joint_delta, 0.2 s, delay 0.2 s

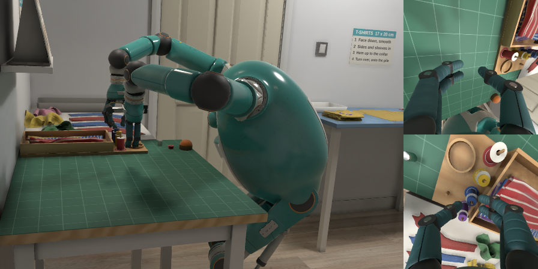R joints 140 44 -99 90 114 -77 21, 515 -11 88, 0 0 -100, 65 76 0, 29, tips 0 -24 146, 12 22 146, -12 23 147. L joints 69 100 -29 128 -69 69 -20, 427 237 90, 13 -38 -92, 30 -86 40, 26, tips 0 22 145, 12 -21 146, -12 -21 146. Torso joints 349. Base. Camera 207 1540 412, 0 -98 -22, -100 -1 6

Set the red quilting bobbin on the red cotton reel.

R522525522562507486514501t500500500i500500500m500500500 L500500500500500500500501t500500500i500500500m500501500 B500500500
